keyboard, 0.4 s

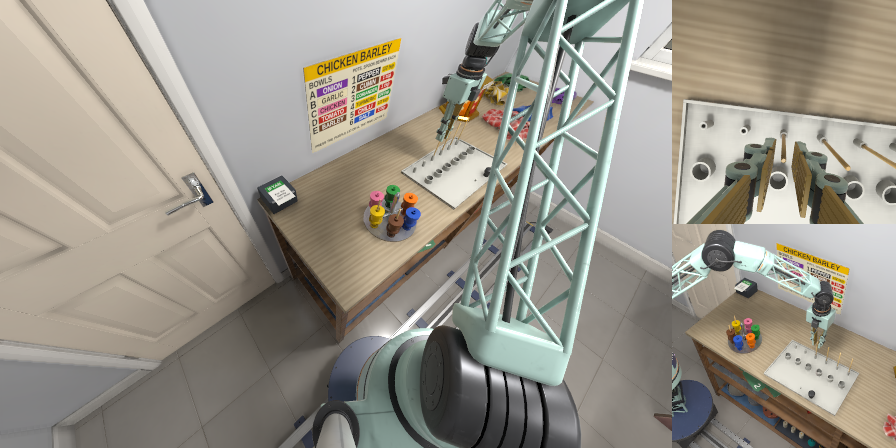R 481 586 911, 0 100 0, 78 0 62, 22. Base. Camera 736, 0 81 58, 100 0 0

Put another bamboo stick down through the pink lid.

> x22
